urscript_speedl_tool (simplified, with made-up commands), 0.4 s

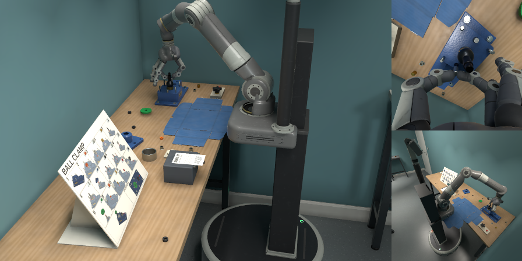R -135 846 2263, 4 100 1, -94 4 -33, 4, tips 0 -16 159, 30 95 176, 0 11 161, -30 94 176. Base. Camera 953, 0 45 89, 100 1 0

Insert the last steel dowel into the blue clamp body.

speedl(in_tool([-0.001, 0.002, 0.025, 0.00, 0.00, 0.00]), a=5)
rq_move(255)
set_thumb([0.000, 0.000, 0.000])
set_index([0.000, 0.000, 0.000])
set_middle([0.000, 0.000, 0.000])
set_ring([0.000, 0.000, 0.000])
set_base([0.000, 0.000, 0.000])
